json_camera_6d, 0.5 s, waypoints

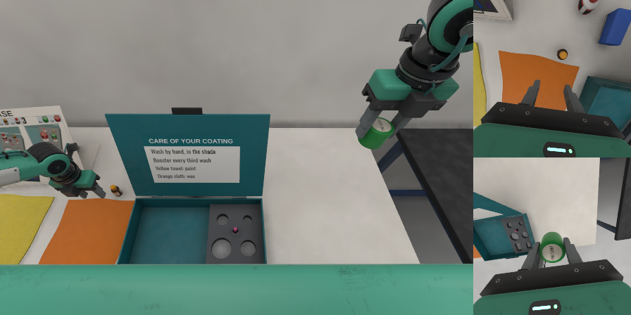R 273 -53 435, 0 58 82, 100 0 0, 47. L -474 122 735, 1 56 83, 100 -1 0, 50. Base. Head 0 54. Camera 789, 0 -58 -81
{"right": {"position": [0.273, -0.053, 0.435], "rotation": [0.000, -0.817, 0.577, 1.000, 0.000, 0.001], "gripper": 0.047}, "left": {"position": [-0.474, 0.122, 0.735], "rotation": [-0.009, -0.827, 0.562, 1.000, -0.012, -0.002], "gripper": 0.050}, "base": [0.000, 0.000, 0.000], "head": [-0.002, 0.951]}

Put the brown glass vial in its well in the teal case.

{"right": {"position": [0.274, -0.053, 0.436], "rotation": [0.000, -0.816, 0.578, 1.000, 0.001, 0.001], "gripper": 0.039}, "left": {"position": [-0.463, 0.086, 0.785], "rotation": [-0.016, -0.817, 0.577, 1.000, -0.017, 0.005], "gripper": 0.060}, "base": [0.000, 0.000, 0.000], "head": [-0.002, 0.951]}
